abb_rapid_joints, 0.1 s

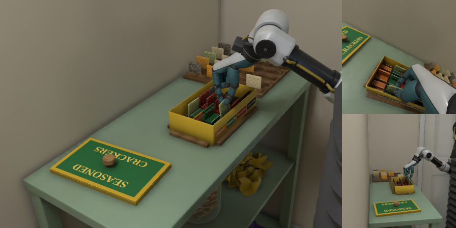R joints -3 10 126 2 -88 30, 402 -269 93, 2 17 -99, 92 -39 -4, 0, tips 15 38 124, 16 54 126, 7 45 63, -10 42 56, -22 42 51. Torso joints 428. Base. Camera 186 629 589, 33 -80 -50, -93 -35 -5
MoveAbsJ [-2.8,9.6,125.8,1.7,-87.9,30.2], vmax, fine, tool0;
g_MoveTo 0.0;
Set_thumb [14.8,38.4,124.1];
Set_index [16.5,53.8,125.6];
Set_middle [6.5,45.3,62.7];
Set_ring [-10.4,42.2,56.1];
Set_little [-21.9,41.6,51.1];
Set_torso [427.6];
Set_base [0.0,0.0,0.0];

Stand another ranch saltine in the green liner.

MoveAbsJ [-3.1,9.5,125.5,1.6,-87.1,30.3], vmax, fine, tool0;
Set_thumb [16.8,49.2,120.0];
Set_index [18.3,43.3,121.1];
Set_middle [6.5,44.5,63.0];
Set_ring [-10.6,42.4,55.9];
Set_little [-21.2,40.7,51.5];
